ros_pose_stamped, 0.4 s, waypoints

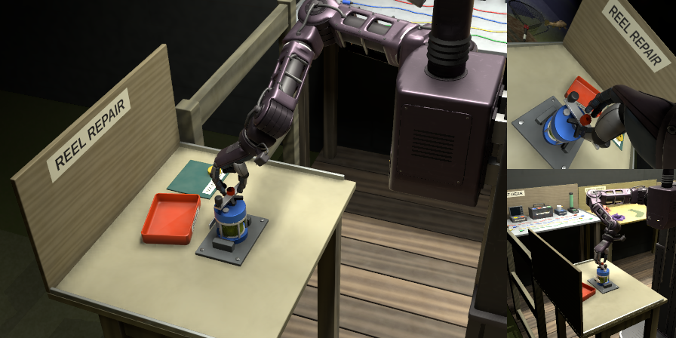R 473 -13 134, 0 0 -100, 99 16 0, 24, tips 13 22 104, 20 58 105, 5 59 105, -8 34 52, -18 33 46. Base. Camera -98 1067 1075, 35 -73 -59, -92 -39 -6
pose: {position: {x: 0.4727, y: -0.0134, z: 0.1339}, orientation: {x: -0.649, y: -0.761, z: 0.001, w: 0.003}}
gripper: {position: 0.0238}
thumb: {thumb_x: 0.0129, thumb_y: 0.0218, thumb_z: 0.1040}
index: {index_x: 0.0200, index_y: 0.0578, index_z: 0.1054}
middle: {middle_x: 0.0049, middle_y: 0.0587, middle_z: 0.1048}
ring: {ring_x: -0.0079, ring_y: 0.0337, ring_z: 0.0521}
little: {little_x: -0.0181, little_y: 0.0333, little_z: 0.0464}
base: {forward: 0.0000, left: 0.0000, turn_left: 0.000}

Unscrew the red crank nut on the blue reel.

pose: {position: {x: 0.4739, y: -0.0128, z: 0.1335}, orientation: {x: -0.924, y: -0.382, z: 0.004, w: 0.002}}
gripper: {position: 0.0165}
thumb: {thumb_x: 0.0129, thumb_y: 0.0249, thumb_z: 0.1040}
index: {index_x: 0.0200, index_y: 0.0522, index_z: 0.1054}
middle: {middle_x: 0.0052, middle_y: 0.0538, middle_z: 0.1049}
ring: {ring_x: -0.0079, ring_y: 0.0336, ring_z: 0.0559}
little: {little_x: -0.0182, little_y: 0.0323, little_z: 0.0498}
base: {forward: 0.0002, left: 0.0000, turn_left: 0.000}
